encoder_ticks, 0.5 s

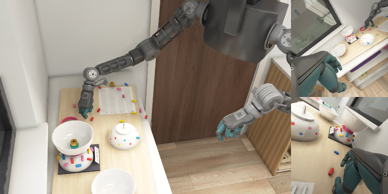R joints 24 30 4 56 56 -60 -54, 596 -483 38, 2 1 -100, 91 42 2, 21, tips 17 22 107, 17 72 108, 6 44 74, -10 40 66. L joints 32 51 -22 115 66 -79 -2, 518 242 314, 0 0 -100, -77 64 0, 40, tips 15 -19 125, 23 -74 125, 6 -74 125, -10 -40 66. Torso joints 458. Base. Camera 1408 492 1183, -62 -46 -63, -62 78 4
2318,2391,2097,2684,2680,1370,1433,21,17,22,107,17,72,108,6,44,74,-10,40,66,2409,2633,1793,3360,2804,1149,2022,40,15,-19,125,23,-74,125,6,-74,125,-10,-40,66,458,0,0,2048

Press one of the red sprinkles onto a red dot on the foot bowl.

2298,2371,2092,2688,2669,1401,1439,21,16,22,107,17,72,108,6,44,74,-10,40,66,2410,2632,1793,3359,2804,1149,2023,40,15,-19,124,23,-74,125,6,-75,125,-10,-40,66,458,0,0,2048
